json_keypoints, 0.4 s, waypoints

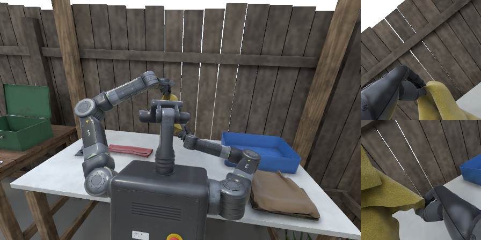R 613 29 179, 55 75 -37, 83 -55 10, 0, tips 15 40 125, 22 51 126, 5 53 126, -13 47 122, -27 49 109. L 601 96 441, 58 -11 -81, -79 14 -59, 0, tips 15 -39 126, 22 -55 127, 4 -54 127, -12 -43 120, -27 -49 109. Base. Camera -367 -99 641, 93 11 -35, 13 -99 4
{"right": {"points": [547.2, -61.3, 222.9, 604.7, 34.2, 177.5, 621.2, 23.2, 179.6], "thumb": [15.5, 40.2, 125.0], "index": [22.0, 51.5, 126.0], "middle": [4.5, 52.6, 126.0], "ring": [-12.7, 46.9, 122.0], "little": [-27.3, 49.1, 109.3]}, "left": {"points": [530.7, 109.8, 537.5, 592.5, 97.8, 434.8, 608.5, 95.0, 446.8], "thumb": [15.0, -39.3, 125.7], "index": [21.9, -54.7, 126.8], "middle": [4.1, -54.4, 127.0], "ring": [-11.8, -43.4, 119.9], "little": [-27.1, -48.8, 108.7]}, "base": [0.0, 0.0, 0.000]}

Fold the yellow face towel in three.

{"right": {"points": [543.2, -92.7, 258.1, 591.6, 6.8, 210.7, 609.1, -0.8, 216.7], "thumb": [19.6, 78.0, 104.3], "index": [19.2, 30.8, 115.9], "middle": [4.5, 40.6, 120.0], "ring": [-12.6, 47.2, 122.0], "little": [-27.6, 49.3, 109.2]}, "left": {"points": [543.8, 144.0, 526.5, 596.5, 125.5, 419.9, 613.0, 121.8, 430.5], "thumb": [18.5, -72.9, 110.3], "index": [19.6, -34.5, 118.5], "middle": [4.7, -43.2, 121.5], "ring": [-11.8, -43.2, 119.8], "little": [-27.0, -48.8, 108.7]}, "base": [0.0, -0.1, 0.000]}
